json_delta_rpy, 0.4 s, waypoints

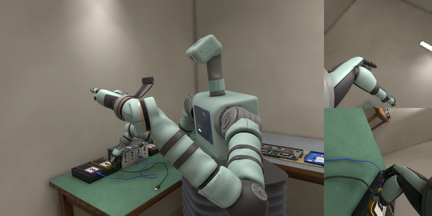R 470 -325 64, 23 -25 -94, 74 67 0, 5, tips 14 27 90, 15 52 92, 5 36 61. L 453 215 496, -7 -100 5, -98 6 -21, 61, tips 13 11 103, 13 -89 104, 5 -37 63. Base. Camera 431 950 566, -17 -97 -17, -98 18 -5

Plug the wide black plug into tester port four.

{"right": {"position": {"x": -41.4, "y": 43.7, "z": 29.4}, "rotation": {"roll": 0.2, "pitch": 0.0, "yaw": 22.7}, "grip": 0.20, "thumb": {"thumb_x": -0.8, "thumb_y": -7.5, "thumb_z": 0.0}, "index": {"index_x": -0.9, "index_y": 7.5, "index_z": -0.8}, "middle": {"middle_x": 0.0, "middle_y": 0.1, "middle_z": 0.6}}, "left": {"position": {"x": -0.3, "y": 0.1, "z": 0.0}, "rotation": {"roll": 0.0, "pitch": -0.1, "yaw": 0.0}, "thumb": {"thumb_x": -0.1, "thumb_y": -0.4, "thumb_z": 0.1}, "index": {"index_x": 0.8, "index_y": -0.2, "index_z": 0.4}, "middle": {"middle_x": -0.1, "middle_y": 0.6, "middle_z": 0.5}}, "base": {"forward": 0.1, "left": -0.1, "turn_left": 0.0}}
